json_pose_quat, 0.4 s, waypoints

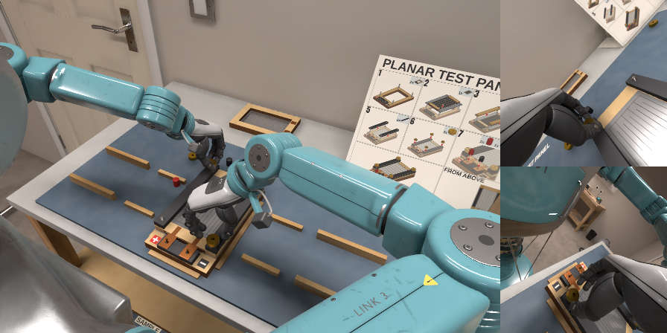R 390 -62 84, 0 0 -100, -25 97 0, 32, tips 15 24 124, 23 70 125, 6 70 125. L 572 64 66, 0 1 -100, -99 13 0, 10, tips 34 -36 122, 23 -64 125, 5 -58 124. Base. Camera 64 -313 614, 66 35 -67, 47 -88 0
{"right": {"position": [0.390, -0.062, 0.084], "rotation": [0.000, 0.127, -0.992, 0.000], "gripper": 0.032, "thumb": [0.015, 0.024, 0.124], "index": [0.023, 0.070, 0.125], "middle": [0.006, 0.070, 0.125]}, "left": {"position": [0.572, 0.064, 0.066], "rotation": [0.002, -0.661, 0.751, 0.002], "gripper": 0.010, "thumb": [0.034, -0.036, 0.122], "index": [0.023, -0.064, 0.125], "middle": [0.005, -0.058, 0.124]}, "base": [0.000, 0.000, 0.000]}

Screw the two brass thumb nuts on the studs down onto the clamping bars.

{"right": {"position": [0.390, -0.062, 0.083], "rotation": [-0.001, 0.443, -0.896, 0.002], "gripper": 0.031, "middle": [0.006, 0.069, 0.125]}, "left": {"position": [0.570, 0.061, 0.066], "rotation": [-0.002, -0.358, 0.934, 0.001], "gripper": 0.000, "thumb": [0.022, -0.044, 0.121], "index": [0.022, -0.057, 0.124], "middle": [0.006, -0.055, 0.123]}, "base": [0.000, -0.001, 0.000]}
